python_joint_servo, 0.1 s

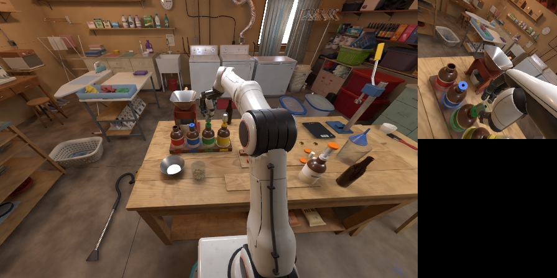R joints -4 28 69 3 59 -49, 780 119 280, 0 -3 -100, 87 49 -1, 30, tips 21 40 176, 34 89 177, 8 94 179, -14 61 80, -31 60 72. Torso joints 573. Base. Camera 27 152 747, 75 -4 -66, -5 -100 0
arm.servo_j([-0.067, 0.490, 1.207, 0.045, 1.022, -0.862])
arm.gripper.move(0.030)
arm.move_thumb(0.021, 0.040, 0.176)
arm.move_index(0.034, 0.089, 0.177)
arm.move_middle(0.008, 0.094, 0.179)
arm.move_ring(-0.014, 0.061, 0.080)
arm.move_little(-0.031, 0.060, 0.072)
torso.move(0.573)
base.move(0.000, 0.000, 0.000)

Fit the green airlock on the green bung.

arm.servo_j([-0.066, 0.487, 1.182, 0.029, 1.054, -0.861])
arm.gripper.move(0.034)
arm.move_thumb(0.021, 0.036, 0.176)
arm.move_index(0.034, 0.093, 0.177)
arm.move_middle(0.008, 0.097, 0.178)
arm.move_little(-0.031, 0.059, 0.073)
